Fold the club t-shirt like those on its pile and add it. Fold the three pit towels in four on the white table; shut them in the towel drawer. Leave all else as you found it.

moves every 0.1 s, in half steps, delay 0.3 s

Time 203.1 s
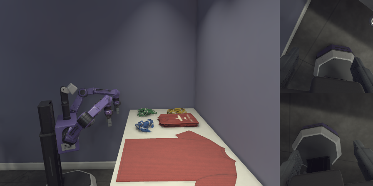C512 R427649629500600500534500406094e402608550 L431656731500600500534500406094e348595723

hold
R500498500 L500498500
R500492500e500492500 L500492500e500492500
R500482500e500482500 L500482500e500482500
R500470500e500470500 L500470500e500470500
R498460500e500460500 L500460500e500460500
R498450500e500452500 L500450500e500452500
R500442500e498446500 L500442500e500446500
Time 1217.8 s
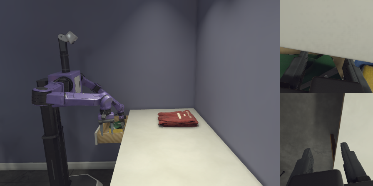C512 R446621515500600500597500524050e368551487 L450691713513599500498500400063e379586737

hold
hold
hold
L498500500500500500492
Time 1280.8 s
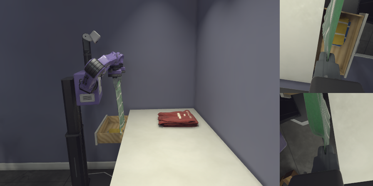C512 R452561592500600505600500498002e437517507 L454561658500600495400500502002e427515740

hold
hold
hold
hold
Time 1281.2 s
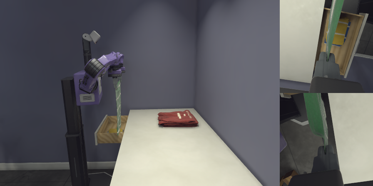C512 R452561592500600505600500498002e437517507 L454561658500600495400500502002e427515740

hold
hold
hold
hold
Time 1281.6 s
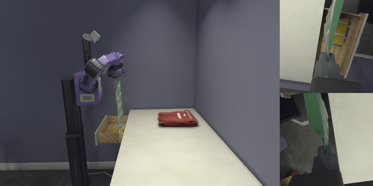C512 R452560592500600505600500498002e437517507 L454561658500600495400500502002e427515740

hold
hold
hold
hold
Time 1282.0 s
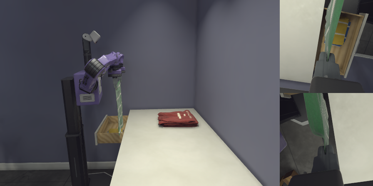C512 R452560592500600505600500498002e437517507 L454561658500600495400500502002e427515740

hold
hold
hold
hold
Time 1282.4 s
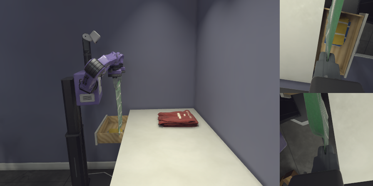C512 R452560592500600505600500498002e437517507 L454561658500600495400500502002e427515740

hold
hold
hold
hold
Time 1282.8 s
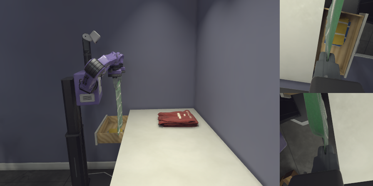C512 R452560592500600505600500498002e437517507 L454561658500600495400500502002e427515740

hold
hold
hold
hold
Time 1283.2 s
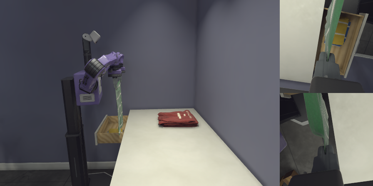C512 R452560592500600505600500498002e437517507 L454561658500600495400500502002e427515740

hold
hold
hold
hold
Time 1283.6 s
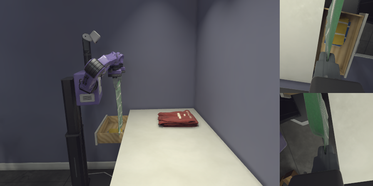C512 R452560592500600505600500498002e437517507 L454561658500600495400500502002e427515740

R498516500499500504500 L500516500499500502500
R498536500500498510500 L500534500499500504500
R502558500501498520500 L502558500500500510500
R512568499500498525500 L510568500501502512500e529534501
R539558499500500516500 L536558497500502508500
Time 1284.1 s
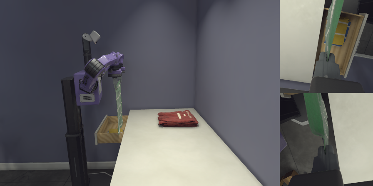C512 R452561592499600505600501498002e437517507 L454561658500600495400500502002e427515740

R567538498500500502500 L566538499499500502500
R586522498500500492500e527514508 L584522499499500496500
R592514497499500488500 L592514499
R594514496499500488500 L594516498501500494500e538518477
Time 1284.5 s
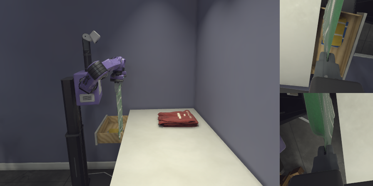C512 R454571592488599505599512499002e441521508 L455571658494600495400494502002e431519740

R596518498500500490500 L596516498501500494500e538520477
R596522498500500490500 L597520500e539524474
R594524498500500492500 L595524500499500494500
R594526498500500492500 L594528498
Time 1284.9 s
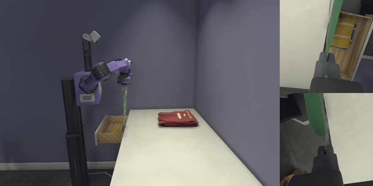C512 R469574591492600505600508499002e446523509 L470575658495600495400495502002e437522737

R592528499500500492500 L592530499501500494500
R590534499500500490500 L590534497501500494500
R588540498 L588540498e536532469
R584548499500500492500 L584546499499500494500e534540471
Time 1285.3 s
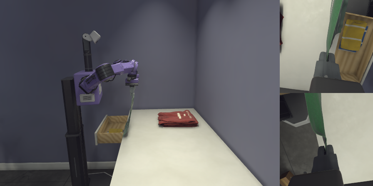C512 R484578591496600505600504499002e451524513 L486579658497600495400497502002e443526732

R582554497 L580554499e532542472
R576558498501500494500 L576558500499498494500e530542472
R574560499501500494500 L572562499501498494500e530544470
R572562499501500494500 L572564499501500494500e528542469
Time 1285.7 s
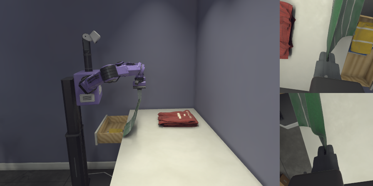C512 R499585591500600504600501499002e456526517 L500585657500600495400500502002e450530727

R569562498501500494500 L567564498501500494500e525540467
R557554499501500494500 L557554499501500494500e518532473
R543540498 L541540499e515526478
R523522501501500496500 L522522499499500496500
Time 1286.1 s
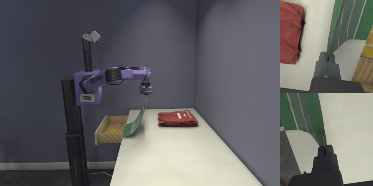C512 R511595591502600504600498498002e462531520 L513595657502600495400502502002e455538722

hold
hold
R500498500
hold
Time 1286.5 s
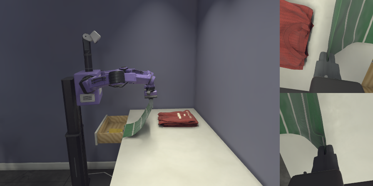C512 R520603590504600505600496498002e465534523 L521603657504600495400504502002e458542717

hold
hold
hold
hold
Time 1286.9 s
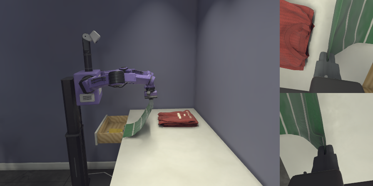C512 R520603590505600505600495498002e465534523 L521603657505600495400505502002e458543718

R504492501 L506492501
R510482500500500498500 L512482499500500498500
R518470500e504496507 L518470500
R525462500 L523462501
R527458500500500498500 L527456500501500498500
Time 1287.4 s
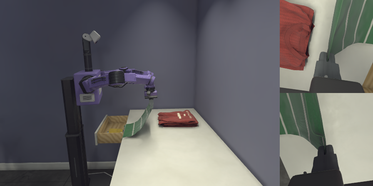C512 R520603590505600505600495498002e465534523 L521603657505600495400505502002e458543717

R527456500 L527456500
R522464499 L522462499
R516472500500500498500 L516472500500500498500
hold
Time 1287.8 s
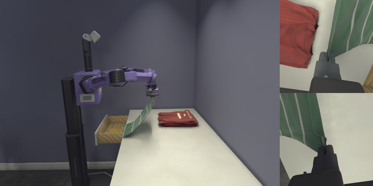C512 R523597590506600505600494498002e466533525 L525598657506600495400506501002e458540715

R504492501 L504492501
hold
hold
hold
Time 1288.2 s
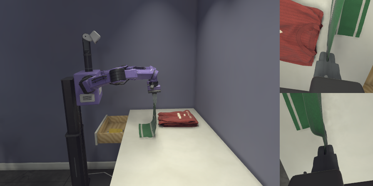C512 R527592590507600505600494498002e466531526 L528592657507600495400507501002e459538712

hold
hold
hold
hold
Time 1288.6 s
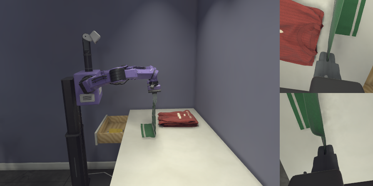C512 R527592590507600505600493498002e466531527 L528592657507600495400507501002e459538712

hold
hold
hold
hold
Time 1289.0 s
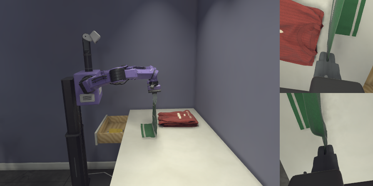C512 R527592590507600505600493498002e466531527 L528592657507600495400507501002e459538712

hold
hold
hold
hold
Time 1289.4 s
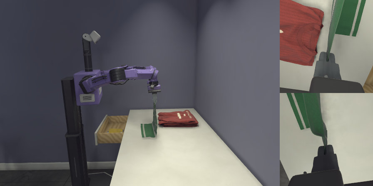C512 R527592590507600505600493498002e466531527 L528592657507600495400507501002e459538712

hold
hold
hold
hold
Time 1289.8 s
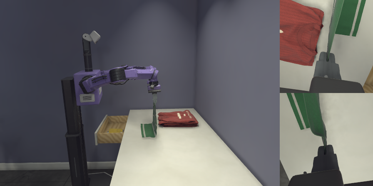C512 R527592590507600505600493498002e466531527 L528592657507600495400507501002e459538712

hold
R492486500 L492486500
R482472500 L484472500
R469452501500500502500 L469452501500500502500e488478517
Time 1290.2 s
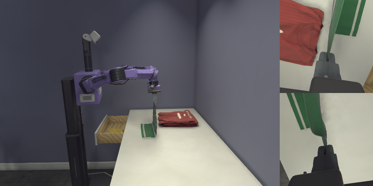C512 R527592590507600505600493498002e466531527 L528592657507600495400507501002e459538712

R457440502 L459440501
R451432501501500504500e477476483 L449434502501500504500
R445434501e475476481 L445434501
R441436502499500504500e475476483 L440438500499500504500
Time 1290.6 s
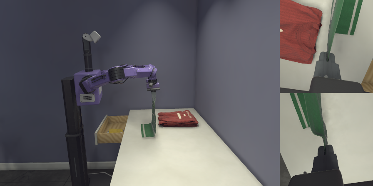C512 R524587590506600505600494498002e465529525 L525587657506600495400507501002e458536714

R436440501499500504500 L438440500499500504500
R434444501499500506500 L433444502499500504500
R431448502499498506500 L431448502501502506500
R427452503499498506500 L427452503e470470528
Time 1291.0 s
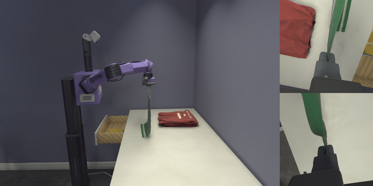C512 R515576591505600505600495498002e460525522 L516576657505600495400505501002e454530718

R424456502499498506500 L424456502
R424460502500500508500 L422460502499500504500
R422464502500500508500 L422464500499500504500
R420470501500500508500e471490482 L418470501499500504500
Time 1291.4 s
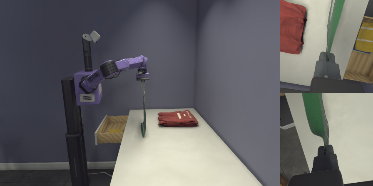C512 R503567591502600505600498498002e456520519 L504568657503600495400503502002e449523723

R416478501500500508500e473494480 L416478501501500506500
R414488502500500508500e475498479 L414488502501500506500
R414494502500500510500 L414494502501500506500
R414498502500498510500 L414498502499500506500e468496530
